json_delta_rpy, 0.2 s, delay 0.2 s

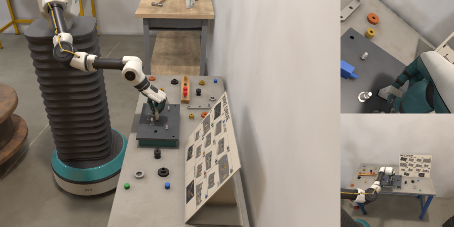R 459 -573 904, -4 1 -100, 99 -16 -4, 1, tips 15 34 124, 16 56 125, 7 45 63, -10 42 56, -22 42 51. Base. Camera 426 -1743 1696, 6 82 -57, 100 -8 0

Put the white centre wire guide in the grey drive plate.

{"arm": {"position": {"x": 0.6, "y": -0.7, "z": -4.6}, "grip": 0.00}}
